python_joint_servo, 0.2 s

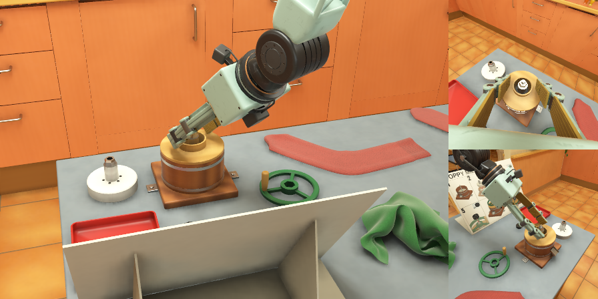R joints -27 43 117 0 -25 0, 845 416 134, 62 32 -71, 45 -89 0, 76. Torso joints 156. Camera -110 643 706, 81 -25 -53, -29 -96 1
arm.servo_j([-0.473, 0.759, 2.044, 0.003, -0.437, 0.002])
arm.gripper.move(0.076)
torso.move(0.156)

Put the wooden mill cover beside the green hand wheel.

arm.servo_j([-0.473, 0.766, 2.044, 0.003, -0.445, 0.002])
